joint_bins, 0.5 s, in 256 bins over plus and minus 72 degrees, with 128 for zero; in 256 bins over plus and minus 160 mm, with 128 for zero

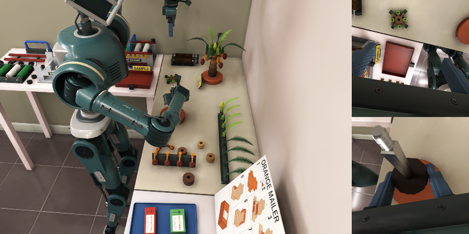R joints 72 22 -97 101 -82 42 -40, 340 104 972, -23 67 -71, 95 32 0, 52. L joints 15 115 -1 118 118 -92 25, 315 400 1211, 0 0 -100, 0 -100 0, 110. Torso joints 496. Base. Camera 429 -978 1823, -5 75 -66, 100 7 0

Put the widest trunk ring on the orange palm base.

117 125 124 117 125 123 117 109 128 128 128 128 128 128 128 255 128 128 128 128
